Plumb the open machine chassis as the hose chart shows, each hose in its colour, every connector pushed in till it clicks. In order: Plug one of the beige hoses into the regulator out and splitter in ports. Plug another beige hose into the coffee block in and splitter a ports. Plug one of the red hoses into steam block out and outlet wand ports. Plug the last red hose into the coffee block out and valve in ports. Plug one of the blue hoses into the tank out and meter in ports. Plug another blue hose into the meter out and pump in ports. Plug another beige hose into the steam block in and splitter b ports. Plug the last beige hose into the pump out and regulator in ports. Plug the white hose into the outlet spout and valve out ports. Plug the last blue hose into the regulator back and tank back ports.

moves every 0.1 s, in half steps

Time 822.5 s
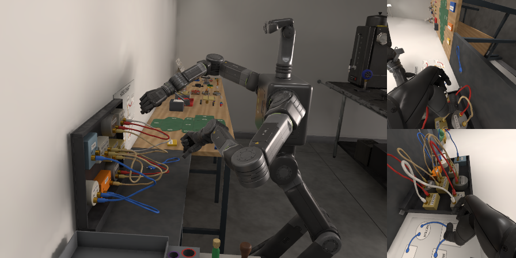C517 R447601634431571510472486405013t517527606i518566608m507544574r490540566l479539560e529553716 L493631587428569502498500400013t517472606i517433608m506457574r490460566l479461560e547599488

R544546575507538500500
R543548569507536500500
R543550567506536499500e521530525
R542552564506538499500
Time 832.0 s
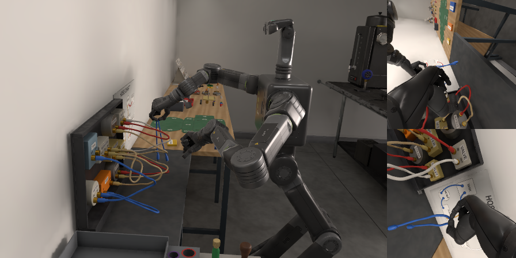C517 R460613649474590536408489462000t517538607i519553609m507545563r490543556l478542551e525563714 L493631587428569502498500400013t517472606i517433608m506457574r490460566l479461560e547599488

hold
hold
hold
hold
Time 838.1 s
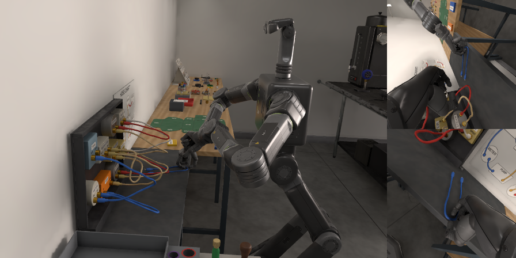C517 R498672646502600492402500481008t518531607i518563608m507544573r490541564l479539558e544598726 L494630587428569502498500400004t518467605i518439606m506457572r490460565l479461559e547599488

Ri500501500r500500502l500500502 Lt500504502i500497502m500500502r500500501l500500501
Rr500500501 Li499497501r500500501
R500486500
R502466501 L499502504
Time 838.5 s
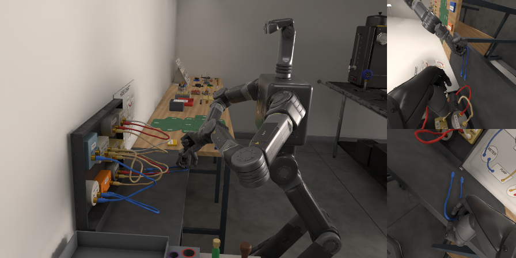C517 R498672646502600492402500481010t518529606i518565608m507544574r490540566l478539560e544598726 L494630587428569502498500400009t518471607i518436607m506457574r490460566l479461559e547599488

R502452501504492501500 L500502507
R502450501510480503500 L498504509
R499454502514472505500 L498502509
R499458502515468506500e490458507 L498504509
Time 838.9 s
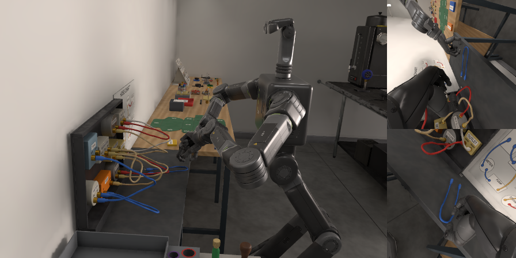C517 R498662646500600498405500470010t518529606i518565608m507544574r490540566l478539560e544592728 L493631589428569502498500400010t518471607i518436607m506457574r490460566l479461560e546600489

R498464506515468506500 L500504510500498500500
R496470509515468506500 L500504510
R488478509515468506500 L497504510500496500500
R479484505514468508500 L496504512500496500500
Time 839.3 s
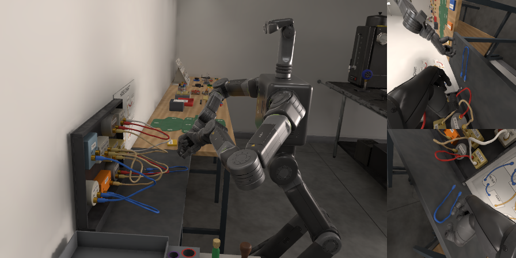C517 R497656648495600508414500449010t518529606i518565608m507544574r490540566l478539560e543585730 L493633591428569500500500400010t518471607i518436607m506457574r490460566l479461560e544603492

R476492499513468510500 L498506513500496500500
R475496494513468510500 L498506513500494500500
R473496493512468511500 L498506516500494500500
R476498492512468511500 L498506516500494500500
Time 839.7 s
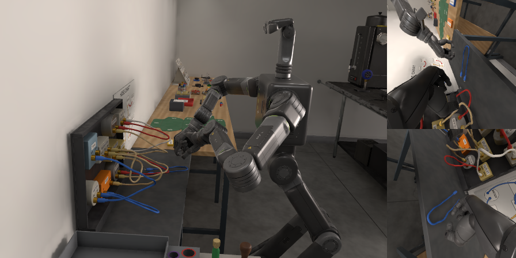C517 R491655648485598515428500430010t518529606i518565608m507544574r490540566l478539560e540581728 L492634594428570498504500400010t518471607i518436607m506457574r490460566l479461560e542606495

R477498491510468513500 L498506516500494500500
R477498491510468513500 L499506514500492500500
R479496492508468513500 L498506513499492502500
R479496492508468513500e489480494 L496508515500492500500
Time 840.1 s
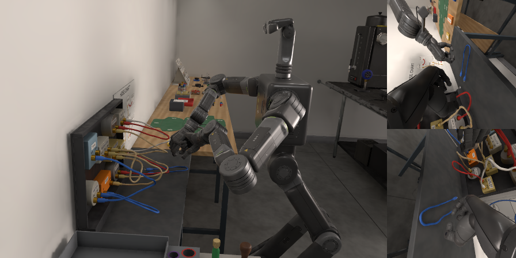C517 R485655646473595517446500416010t518529606i518565608m507544574r490540566l478539560e537579727 L491636597428569494509500400010t518471607i518436607m506457574r490460566l479461560e540610500

R479498492506468515500e487480490 L496508515500492500500
R477498491506468515500e487482490 L499506514500492500500
R477498491506468515500 L499506514500492500500
R477496491505468516500 L499506514500494500500
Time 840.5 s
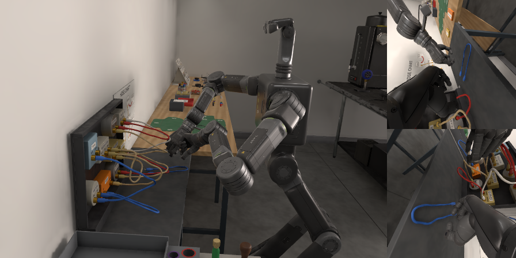C517 R480654644459590514467500406010t518529606i518565608m507544574r490540566l478539560e535575725 L490638600429570490514500401010t518471607i518436607m506457574r490460566l479461560e539614505

R477498491504466518500 L498506516500494500500
R477498491502466517500 L498506516500494500500
R477498491502468517500 L498506513499494502500
R477498491501468516500 L498506513499494502500
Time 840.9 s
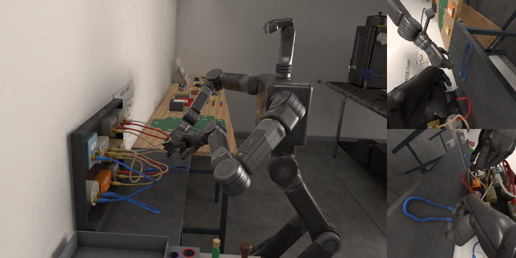C517 R475654642448585506488500401010t518529606i518565608m507544574r490540566l478539560e532572722 L490639603429570487518500402010t518471607i518436607m506457574r490460566l479461560e537618510

R477500491501468516500 L499504512500496500500
R474500488500468517500 L499504512500496500500
R474502488498468516500 L498504509
R472502487496468515500 L500504510
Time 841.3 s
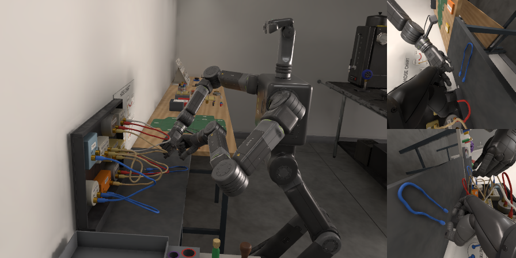C517 R469654639437577491514500401010t518529606i518565608m507544574r490540566l478539560e528568718 L489640605430569484521500402010t518471607i518436607m506457574r490460566l479461560e536620513

R467504488496468515500 L501502508
R465508487496470515500 L500502507
R465516487498476513500 L500502507
R468526486497486508500 L500502507
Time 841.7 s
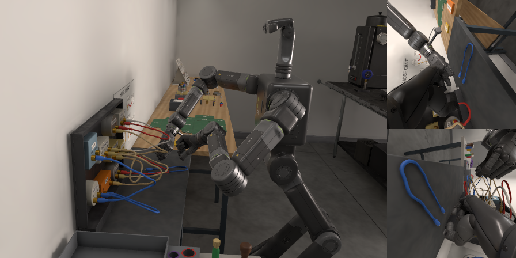C517 R461656636433570476534500406010t518529606i518565608m507544574r490540566l478539560e523568711 L488641607430569484521500402010t518471607i518436607m506457574r490460566l479461560e536621515

R476524489 L501502506
R490512493
hold
R503496500502500501500
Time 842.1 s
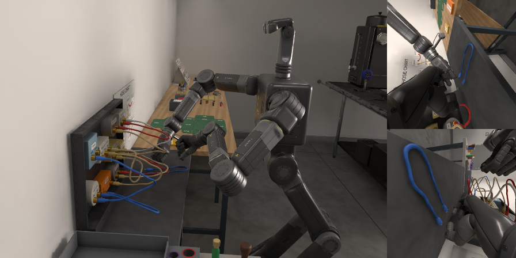C517 R458660635433570473536499407010t518529606i518565608m507544574r490540566l478539560e521572708 L488642608430569484521500402010t518471607i518436607m506457574r490460566l479461560e536621516

hold
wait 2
R501498498
R500498497 L502498497
hold
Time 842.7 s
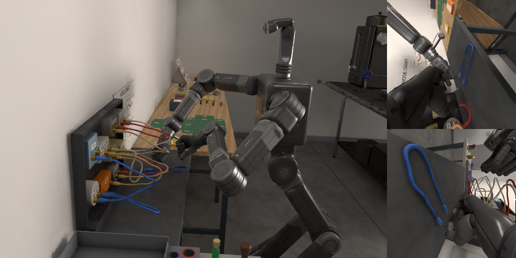C517 R457660635433569474536500407010t518529606i518565608m507544574r490540566l478539560e521572708 L488642608430569484521500402010t518471607i518436607m506457574r490460566l479461560e536621516

hold
hold
hold
Re504508505
Re511522516
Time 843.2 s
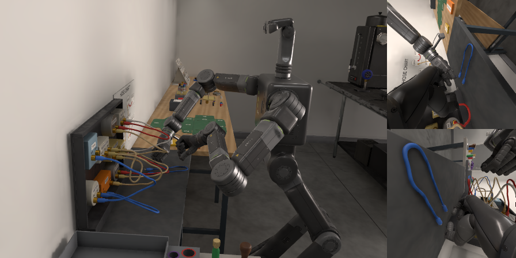C517 R457660634433570474536500407010t518529606i518565608m507544574r490540566l478539560e521572708 L488642608430569484521500402010t518471607i518436607m506457574r490460566l479461560e536621515

Re512524517
Re512524517
Re510522513
Re512524514
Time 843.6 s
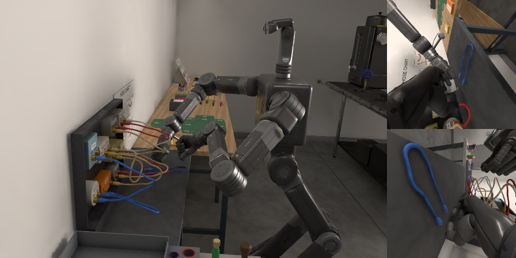C517 R458660635433570474536500407010t518529606i518565608m507544574r490540566l478539560e523577711 L488642608430569484521500402010t518471607i518436607m506457574r490460566l479461560e536621516

Re512522511
Re513524512
Re511524508
Re511522508
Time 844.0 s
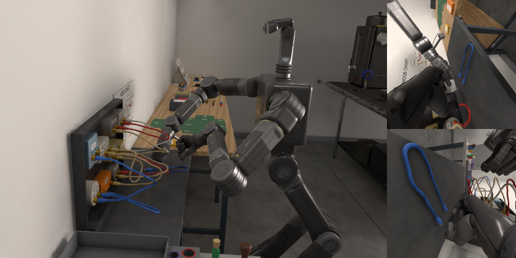C517 R457660635433570474536500407010t518529606i518565608m507544574r490540566l478539560e526582713 L488642608430569484521500402010t518471607i518436607m506457574r490460566l479461560e536621516

hold
hold
hold
hold
R493516500
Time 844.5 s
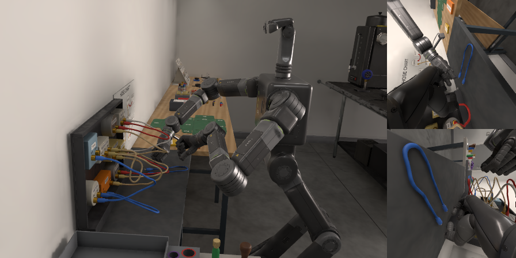C517 R457660635433570474536500407010t517529606i518565608m507544574r490540566l478539560e526583714 L488642608430569484521500402010t518471607i518436607m506457574r490460566l479461560e536621515

R486534499
R488544499500498500500
R496538499
R500530500
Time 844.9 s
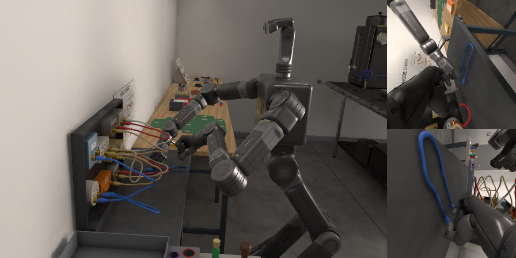C517 R455668635433570473537500407010t517529606i518565608m507544574r490540566l478539560e526590711 L488642608430569484521500402010t518471607i518436607m506457574r490460566l479461560e536621515

R501522498
R501514498
R503510500
R503506500
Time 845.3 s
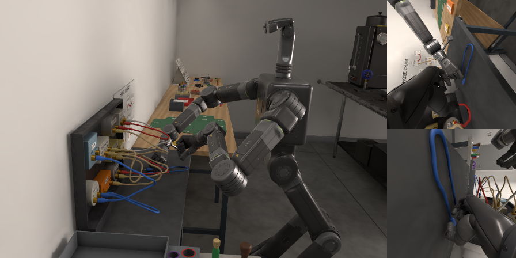C517 R455671634433569473537500407010t517529606i518564608m507544574r490540566l478539560e526594709 L489642608430569484521500402010t518471607i518436607m506457574r490460566l479461560e536621515

hold
Rt501500501
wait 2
Rt501505501i501496501
hold
Ri501495500
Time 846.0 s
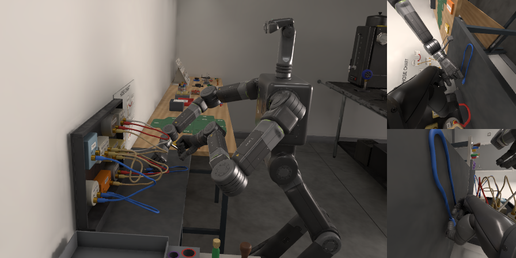C517 R455671634433569473537499407005t517533607i518563608m507544574r490540566l478539560e526594709 L489642608430569484521500402010t518471607i518436607m506457574r490460566l479461560e536621515

Ri500495500
Ri500495500
Rt500502500i500495500
Ri501495500
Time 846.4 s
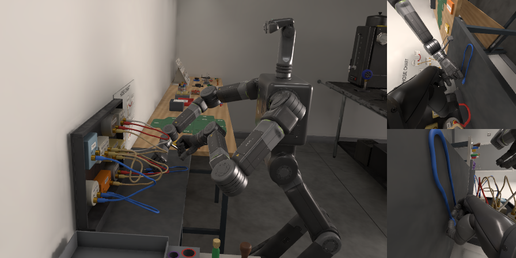C517 R455671634433569473537499407001t517535607i518558608m507544574r490540566l478539560e526594709 L489642607430569484521500402010t518471607i518436607m506457574r490460566l479461560e536621515

Rt501503500i501495500
Rt500501500i500497500
Rt501504497i501495497m500500499r500500499l501500499
Rt502510494i502490494m500500497r500500497l501500497
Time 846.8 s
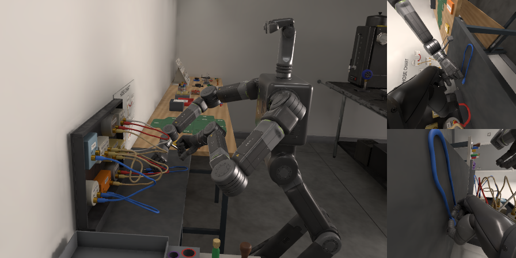C517 R455671634433569473537499407000t517536607i519556608m507544574r490540566l479539559e526594709 L489642607430569484521500402010t518471607i518436607m506457574r490460566l479461560e536621515

Rt502515491i503485491
R500496510m500500497r500500497l501500497
R500480520502506501500t502514492m500500497r500500497
R496468532500516500500t502515492m500500497l500500498 L492502507500498500500
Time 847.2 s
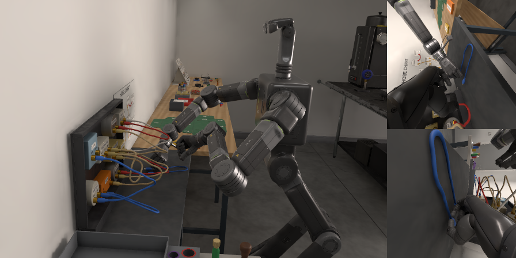C517 R455670636433569474536500407000t517537606i519556608m507544570r490540562l479539556e527592711 L488642607430569484521500402010t518471607i518436607m506457574r490460566l479461560e536621516

R497470540500526500500t502511494i502488493m500500497r500500497l500500498 L477508518
R498482543500534500500t501507497i501492496m500500497l500500498 L457516531500494500500
R498490543500536500500m500500497r500501497l500501498 L442524542500488500500
R497492545500538500500m500500497l500501498 L430532550502482501500
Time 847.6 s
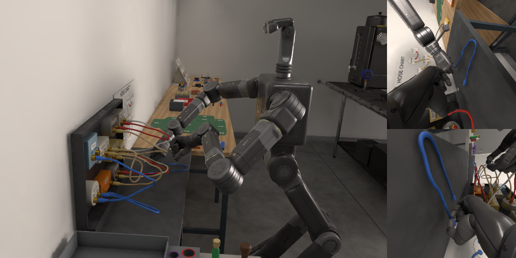C517 R454666645429570489515500401000t517537606i519555609m507544566r490540559l479540553e530587717 L480646613431570481526499403010t518471607i518436607m506457574r490460566l479461560e533623523

R495494546502536501500m500500497r500501498 L424536553502476501500
R495496546502530501500 L425536551500476500500
R497498548500522500500m500501499r499501499l500501499 L427538548500478500500e479504586
R497498538501512498500 L436538540502484501500
